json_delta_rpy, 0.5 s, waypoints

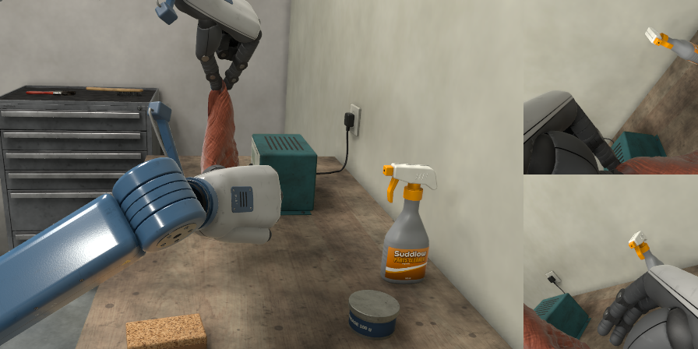R 735 -65 192, -21 91 -37, 97 22 -1, 25, tips 21 43 176, 34 90 178, 9 89 178, -14 57 93, -30 56 84. L 715 88 350, -11 53 -84, -96 -29 -6, 0, tips 21 -56 177, 23 -75 179, 9 -64 89, -14 -61 80, -31 -59 72. Camera 762 -856 469, 3 95 -30, 100 -2 4

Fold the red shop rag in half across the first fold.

{"right": {"position": {"x": -13.3, "y": 20.4, "z": -3.4}, "rotation": {"roll": 0.7, "pitch": 0.0, "yaw": -2.3}, "grip": 0.17, "thumb": {"thumb_x": 0.3, "thumb_y": -0.1, "thumb_z": 0.9}, "index": {"index_x": 0.0, "index_y": -0.1, "index_z": 0.1}, "middle": {"middle_x": 0.0, "middle_y": 0.9, "middle_z": 0.2}, "ring": {"ring_x": 0.1, "ring_y": -0.1, "ring_z": 0.3}, "little": {"little_x": 0.5, "little_y": -0.4, "little_z": -0.2}}, "left": {"position": {"x": 7.0, "y": 6.9, "z": 9.9}, "rotation": {"roll": -12.0, "pitch": -3.8, "yaw": 16.2}, "thumb": {"thumb_x": 1.1, "thumb_y": -17.5, "thumb_z": -5.6}, "index": {"index_x": 3.0, "index_y": 19.2, "index_z": -7.0}, "middle": {"middle_x": 0.0, "middle_y": -0.1, "middle_z": 0.0}, "ring": {"ring_x": -0.2, "ring_y": -0.4, "ring_z": -0.3}, "little": {"little_x": 0.6, "little_y": 0.0, "little_z": 0.0}}}
